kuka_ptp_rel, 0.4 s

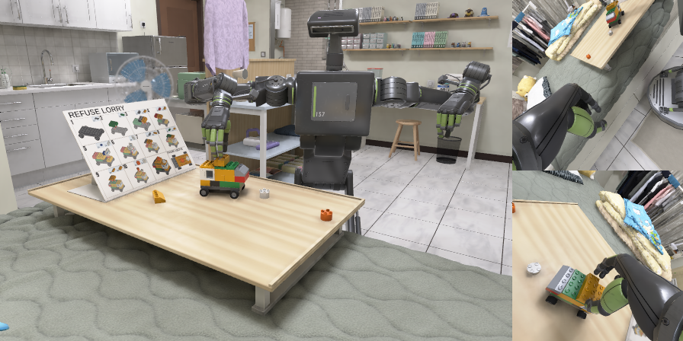R joints 52 86 -42 127 68 -72 46, 418 -358 252, 1 0 -100, 100 -7 1, 54, tips 15 12 124, 23 81 125, 6 81 125, -10 40 65, -21 39 59. L joints 115 117 -88 133 117 -84 -28, 235 358 287, -1 1 -100, -65 76 1, 8, tips 15 -31 125, 15 -63 125, 6 -44 75, -10 -40 66, -22 -39 59. Torso joints 305. Base. Camera 1512 -102 529, -95 -13 -29, -13 99 0

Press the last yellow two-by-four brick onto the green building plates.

R: PTP_REL {A1 0.89, A2 -1.51, A3 0.58, A4 -0.49, A5 0.54, A6 -2.66, A7 -0.38}
R: GRIP(30.8)
R: SET_thumb({thumb_x 0.1, thumb_y 7.7, thumb_z 0.1})
R: SET_index({index_x 0.0, index_y -6.8, index_z 0.1})
R: SET_middle({middle_x 0.0, middle_y -6.8, middle_z 0.1})
L: GRIP(7.8)
